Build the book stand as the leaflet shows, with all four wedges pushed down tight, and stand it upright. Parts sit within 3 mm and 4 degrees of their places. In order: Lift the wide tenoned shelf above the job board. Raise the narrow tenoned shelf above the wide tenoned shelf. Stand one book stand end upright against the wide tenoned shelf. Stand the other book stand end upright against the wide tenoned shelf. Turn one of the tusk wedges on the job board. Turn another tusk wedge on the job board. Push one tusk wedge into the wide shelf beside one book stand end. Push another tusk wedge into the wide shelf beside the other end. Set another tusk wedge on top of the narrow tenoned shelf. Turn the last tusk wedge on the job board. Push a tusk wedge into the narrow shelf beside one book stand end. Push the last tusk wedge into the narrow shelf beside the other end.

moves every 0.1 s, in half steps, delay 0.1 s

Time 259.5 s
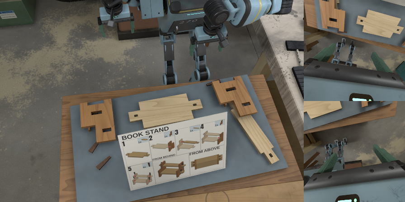C563 R466718445500600500402500483110e425687506 L557723423500600500402500481110e624685456

hold
R500494500 L500494500e501504496
R499480503e495488498 L501478502e498506488
R499462503498500501500e493474498 L499460503498500501500e495498487
R501450502e496460499 L499446503e491486493
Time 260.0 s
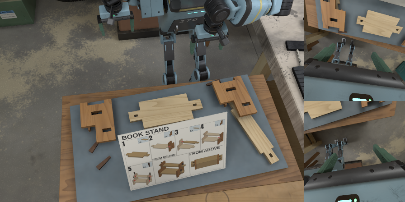C563 R465715446500600500402500483110e425685506 L557719423500600500402500481110e624686455

R501444502e498454501 L499444503e489478498
R501452502499500498500e498456501 L501454502499500498500e489476500
R500460500e497456503 L500460500e492472503
R499462498500500500500e496454501 L499462498e493472505
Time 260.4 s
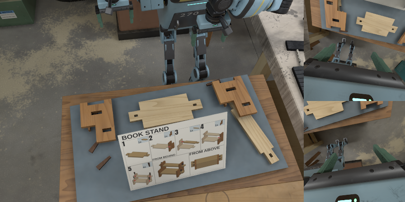C563 R466703446500600499402500483110e425676506 L557707424501600499402500481110e622681454

R499470498e497456497 L501472497e495478504
R501486496503500501500e496466495 L501488496503500501500e498490501
R501500496e497484492 L501504496e499502498
hold
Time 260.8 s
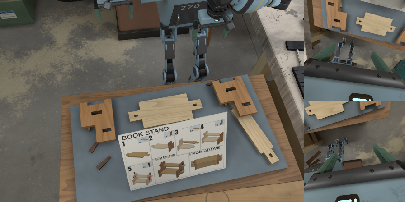C563 R465698445499600500402499483110e424667506 L557703423500600500402500481110e621676455

R500500500
hold
hold
B500499500
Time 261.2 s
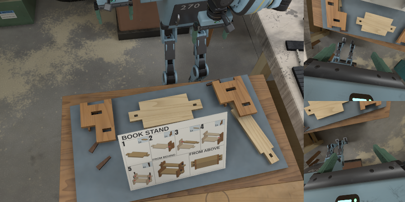C563 R466699445500600500402500483110e424667505 L557703423500600500402500481110e621677454

B500497500
B500493500
B501488500
B501485501
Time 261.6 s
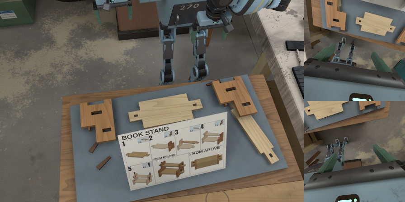C563 R464699445499600500402499483110e422667505 L556703423500600500402500481110e620677454

B501481501
B501478501
R500500500 B502475501
B502472501
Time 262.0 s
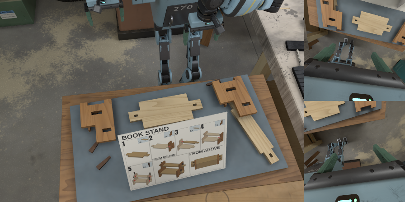C563 R456699443499600500402499482110e415667503 L547703421500600500402500481110e612677452

L497500499 B502469501
B502467501
B502466501
B502464501
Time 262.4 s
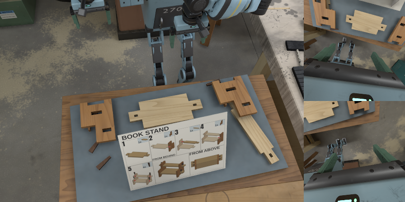C563 R443699439499600500402499482110e402667499 L534703417500600500402500481110e600677449

B502463502
B502462502
B503461501
B503462501
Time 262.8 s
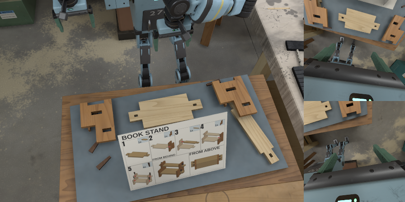C563 R427699434499600500402499481110e387667495 L519703413500600500402500480110e584677446

B502462501
B502463501
B502464501
B502465502
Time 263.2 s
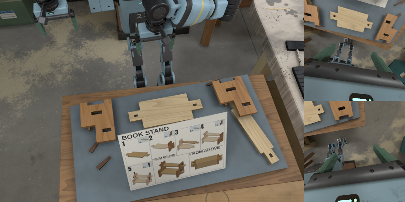C563 R411699430500600500402500481110e371667490 L503703409500600500402500480110e568677442

B502467502
B502470501
B502473501
B501475501
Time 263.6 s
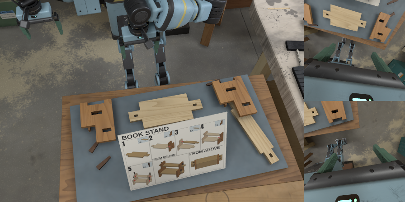C563 R398699426500600500402500481110e357667486 L490703406500600500402500480110e555677438

B501478501
B501482500
B501485500
B501489500
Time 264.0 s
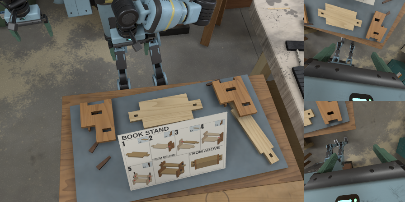C563 R389699424500600500402500481110e347667483 L481703403500600500402500479110e546677436

B501493501
B500496501
hold
hold
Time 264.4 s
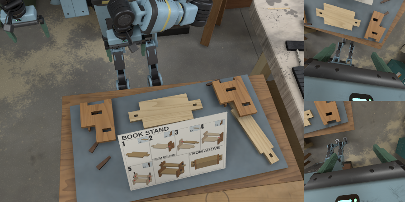C563 R387699423500600500402500480110e344667482 L479703403500600500402500479110e542677435

hold
hold
hold
hold
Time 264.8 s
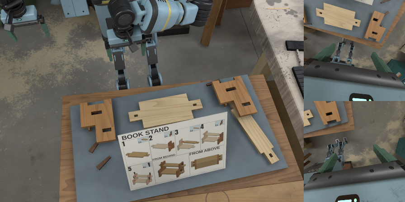C563 R387699423500600500402500480110e344667482 L479703403500600500402500479110e542677435

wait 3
R497504497499502498500
R492508495501504496500
R488512490499504492500
R484516487498506490500
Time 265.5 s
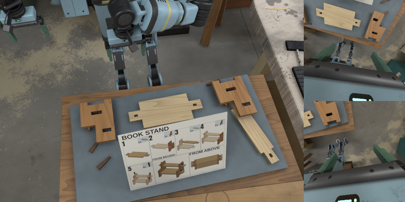C563 R386700422501600500402501482110e343668482 L479703403500600500402500479110e542677435

R480522482500508487500
R479528478499510485500
R480536473501510485500
R480544469502510482500
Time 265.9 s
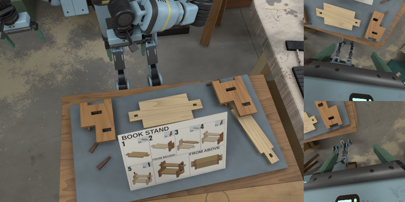C563 R383704418511599499401510487110e339676481 L479703403500600500402500479110e542677435

R485550465502510482500e482560479
R491556463502510482500e484566474
R498564458504508482500e488570466
R507570455506506481500e493572458
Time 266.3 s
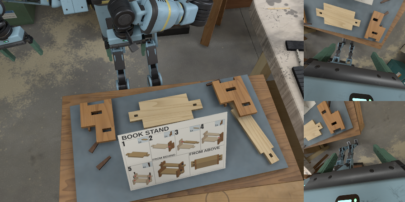C563 R379715411524597500403524495110e335689476 L479703403500600500402500479110e542677435

R518574451506504483500e500574447
R531576446508500486500
R544576446509498488500
R555576446507496491500e522560432
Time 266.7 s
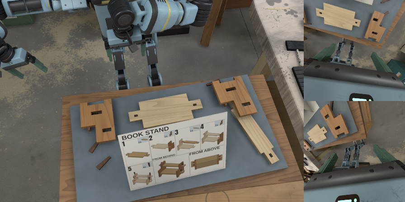C563 R383731400536593504407537499110e335705465 L479703403500600500402500479110e542677435

R566574448507494495500e530550430
R577568448506492500500e538540422
R587566451507492502500e545534420
R592556454506494504500e550524422
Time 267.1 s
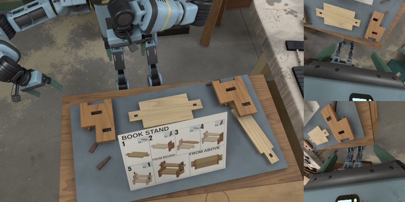C563 R397747389540591512409540497110e342717449 L479703403500600500402500479110e542677435

R592548460507494506500e555514424
R591544464503494509500e559506427
R588536468500494513500e562498430
R585532469499494515500e565490434
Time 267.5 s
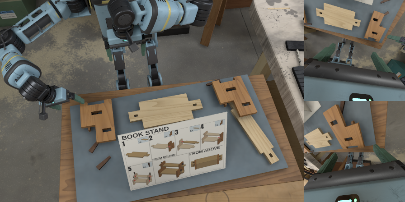C563 R417758380535592518407536494110e354721432 L479703403500600500402500479110e542677435

R577528472496494518500e563484441
R568522475494494519500e561478450
R560516478492494518500e559474457
R551512477492494518500e556472462
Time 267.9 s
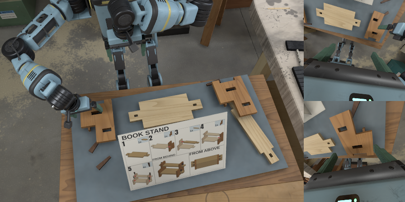C563 R434764374521596517403523489110e368718419 L479703403500600500402500479110e542677435

R542510480492496518500e552474468
R534508481491496516500e546476475
R528502483490496514500e538474482
R520504486491496512500e532480484
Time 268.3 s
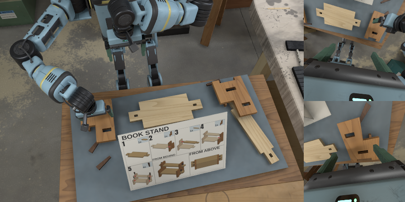C563 R444766369508599511402510485110e380712412 L479703403500600500402500479110e542677435

R517500487493498509500e524484489
R512498491494500507500e520488491
R507498495495500504500e511490496
hold
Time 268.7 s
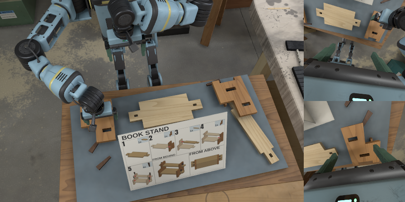C563 R447766366500600506401501483110e386708409 L479703403500600500402500479110e542677435

hold
hold
hold
hold
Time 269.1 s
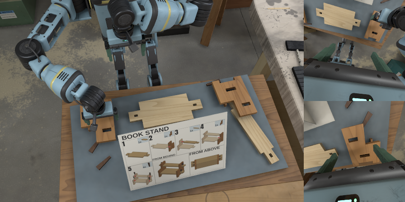C563 R448767366499600505402500483110e386708409 L479703403500600500402500479110e542677435

hold
L496500501501500504500
L491502505503500508500
L486504507506498511500e506502498
L479504512509498514500e506500500
L474504516511496519500e513502500
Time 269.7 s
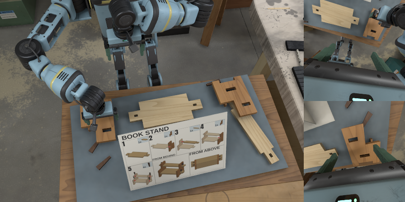C563 R448767366499600505402500483110e386708409 L477704404495600502402496479110e543678435

L468502518513494523500e515506499
L465500521516494526500e515504499
L461496527519492529500e516506498
L455490529523488534500e520512497
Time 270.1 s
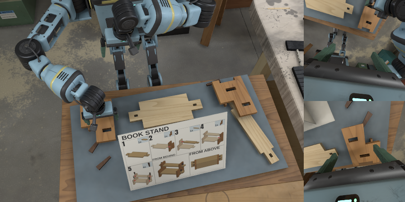C563 R448766366500600505402500483110e386708409 L470704408479597511405482474110e545678435

L453482530528486537500e520514497
L452474532531484538500e523514498
L452464532536482540500e525512499
L455456527543478542500e527514499
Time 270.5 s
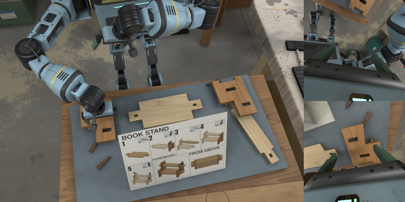C563 R448766366500600505402500483110e386707409 L460700414452584525416464460110e550681435

L457444522547474542500e527514499
L461434516551472541500e530514502
L468426505556470541500e533516503
L476422492561468539500e530518502
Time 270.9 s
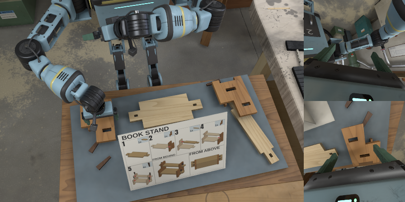C563 R448766366500600505402500483110e386708409 L451689419424554537438460432110e556683435

L486422473567466537500e530524500
L496422459573464537500e533520503
L507428442577462536500e536522504
L516438426579462531500e534520507
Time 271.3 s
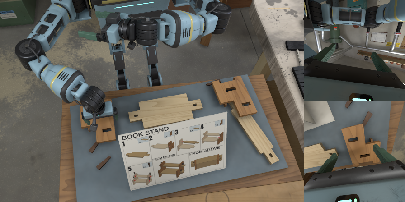C563 R448767366499600505402500483110e386708409 L447672414405511531468488406110e562687435

L525458412582462527500e532520505
L536474401587462528500e532520507
L544500394588462525500e532524507
L551520394589462521500e531522508
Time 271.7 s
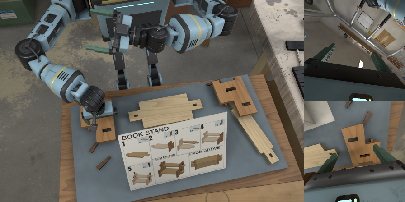C563 R448767366499600505402500483110e386708409 L453662396402479498492543410110e570691437

R500502500 L556550396592464518500e531524508
L560566408591466516500
L561588418591466511500
L563606434591466509500e528520511
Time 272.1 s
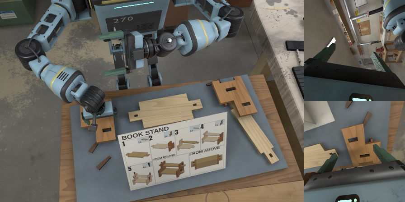C563 R448767366500600505402500483110e386708409 L465671374412481457501590457110e576696439

L562618454588468506500e528518513
L561628474586472503500e526516514
L557630494584474501500
L556630514580474498500
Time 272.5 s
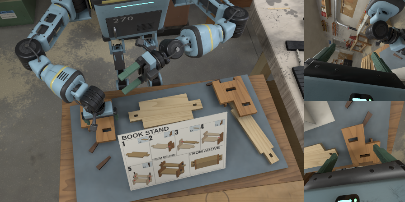C563 R448766366500600505402500483110e386707409 L478696364425513435498597522110e582700442

L552624530575476496500
L548614544571480495500
L545604554568482494500
L540594562563484492500e516516509
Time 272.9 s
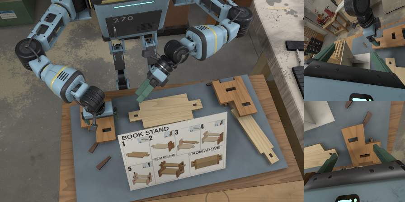C563 R448767366500600505402500483110e386707409 L490723369436550441490570571110e588702445

L537578565557488492500
L533568567552490492500
L530552564546492492500
L526546561542494493500
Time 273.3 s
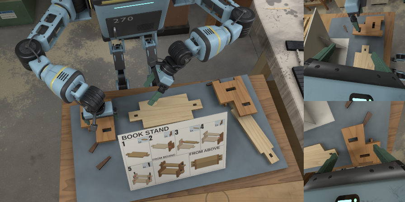C563 R448766366500600505402500483110e386708409 L498741383445575463483533593110e591705447

L522536554536494493500
L518526544528496494500
L516520537521498494500
L510514528516498496500
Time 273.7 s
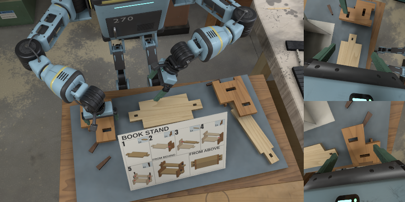C563 R448766366500600505402500483110e386708409 L503749395449584483480508598110e593706449

L506508517510500498500
L503504508506500498500
hold
L499498498500500500500
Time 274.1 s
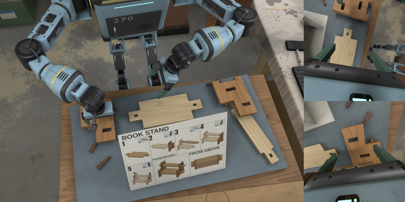C563 R448767366499600505402500483110e386708409 L504751400451587490479500598110e594707449

hold
L500500500
R500524500501500502500 L492508496
R500562500 L485518488
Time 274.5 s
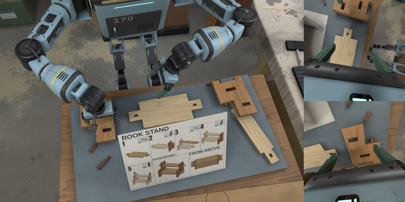C563 R448767366499600505402500483110e386708409 L504751400451587490479500598110e594707449

R500564500 L471538479
R499530498 L459556468500500500470
L450570463
L450576461e445538467
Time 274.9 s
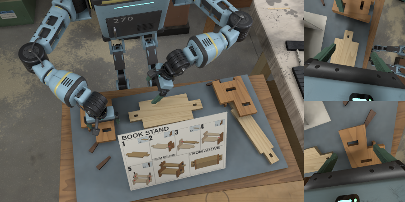C563 R448776366499600505402500483110e387713409 L498759395451587490480500598102e588711445

L453582466498500501500e448538474
L460584472e453542481
L473570480e466538489
L485554488e478530493
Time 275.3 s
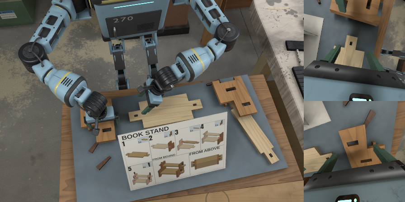C563 R448776366499600505402500483110e387712409 L488776388451587490480500598080e577720439

L493528494
hold
hold
L500500500
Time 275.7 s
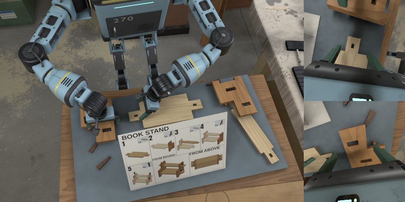C563 R448776366499600505402500483110e387713409 L486783386451587490480500598080e574724438

R500502500502500499493 L500500500500500500488
R497508499 L497506497
R497516499 L493514494
R496532499500502500500 L489526493
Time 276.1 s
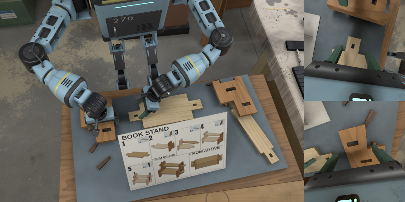C563 R448778366499600506402500483103e387713409 L486784386451587490480500598068e573724438

R494548500501502502500 L486540492
R494556502501502502500 L489546493
R499548503e504516501 L494540496
R499534503 L499528498
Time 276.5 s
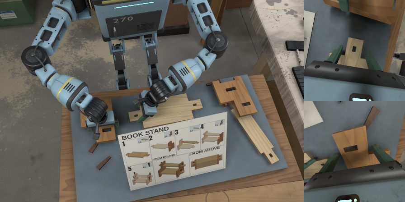C563 R446788366498600507401499484103e388718409 L484793384451587490480500598068e569729437

R500520500 L500518500
R500512500 L500510500
R500504500
hold
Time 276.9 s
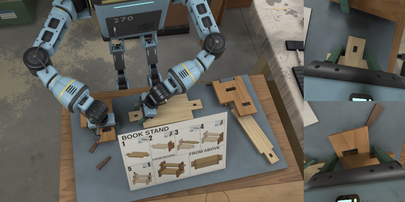C563 R446792366498600506401499484103e388719409 L484796384451587490480500598068e568731437

R500500500500500500460 L500500500500500500460
R500500500500500500460 L500500500500500500460
R500500500500500500460 L500500500500500500460
R500500500500500500460 L500500500500500500460
R500500500500500500490 L500500500500500500490
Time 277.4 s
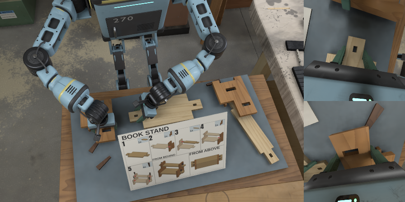C563 R446792366498600506401499484085e388719409 L484796384451587490480500598049e568731437

R500500500500500500490 L500500500500500500490
R500500500500500500490 L500500500500500500490
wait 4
R500488500 L500496500501500502500
R498474501 L500492500499500504500
R494452500496494495500 L503484501498500507500
R489436500491486488500 L503478501499500509500
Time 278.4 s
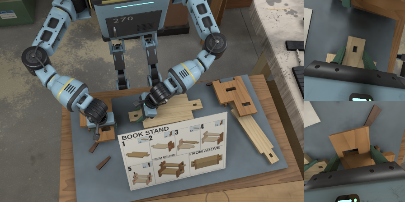C563 R446788366499600506401500483085e387718409 L484795384450586489480500598049e569731438

R485432501486478480500 L503476501499500509500
R487440505481470473500 L503474501499500509500
R495444508478466470500e427486539 L503474501499500509500e518492504
R502444512478464468500e434490541 L503474501497500510500e518492504
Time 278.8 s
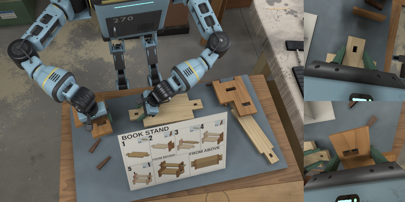C563 R444775367516598494408513464085e375714414 L484790384444582489480500598049e572731439

R508444516479464467500e441496543 L503474501499500509500
R511444519479464467500 L504474501499500509500
R516448522478464468500 L503476501499500509500
R520450525478464468500 L503480503498500507500
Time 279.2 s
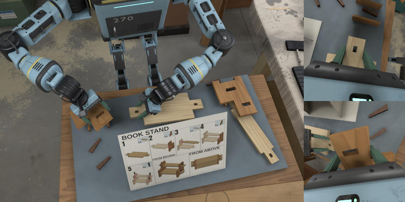C563 R446763370543589487427526437085e362713423 L485785384439578487480500598049e576730440

R523450528478464468500 L503482501498500507500
R526452531477464466500 L503488501499500504500
R531456531477462466500 L500494500
R533460533478464468500
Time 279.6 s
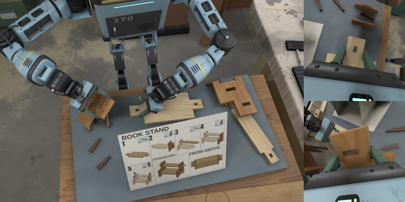C563 R451753377568572488454529416085e354715431 L485782384436576487480500598049e578730442

R538470535478464468500
R543482535476464468500
R544496533475462467500e508534497
R543510529477462466500
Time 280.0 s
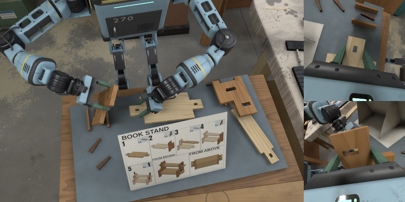C563 R460747384586552498486520403085e353721433 L485781384436576487480500598049e578730442

R538524522478464468500
R531528516478468470500
R521526511483474476500
R512518509487482483500
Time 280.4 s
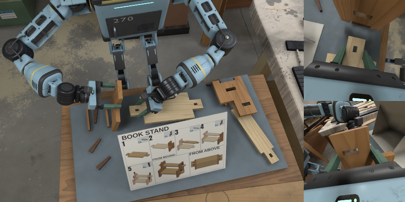C563 R468752388594531516515505401085e358732431 L485781384436576487479500598049e578730442

R506508504493492492500
hold
R500500500498500501500
hold
hold
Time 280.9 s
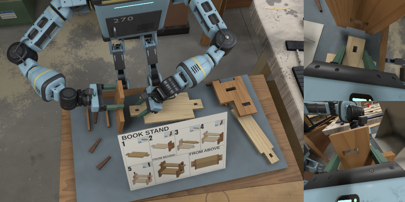C563 R469754389594526520521500402085e360737431 L485781384436576487479500598049e578730442

R505502502
R513506506499500498500
R521510510
R525514510499498498500
